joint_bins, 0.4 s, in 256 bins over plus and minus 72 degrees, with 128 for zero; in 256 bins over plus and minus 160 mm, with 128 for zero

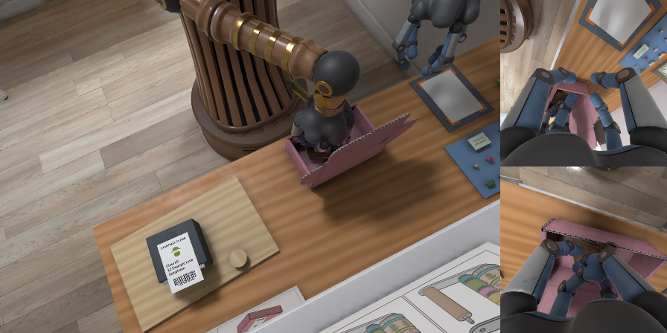R joints -13 12 -13 87 2 -96 -36, 592 -17 850, 4 1 -100, 47 88 3, 33, tips 0 -17 173, -15 0 151, 1 36 187, 25 0 113. L joints 9 -4 -2 121 9 -102 -108, 553 256 978, 27 -13 -96, 25 97 -6, 46, tips 0 32 179, 33 0 179, 0 -33 178, -33 0 179. Torso joints 569. Base. Camera 837 -270 1601, -33 8 -94, 42 91 -7

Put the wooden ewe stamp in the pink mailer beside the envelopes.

128 128 128 128 128 128 128 79 128 104 134 128 128 128 126 146 128 128 128 128 128 128 128 128 128 128 128 59 128 128 128 128 128 128 128 128 128 128 128 128 128 128 128 128
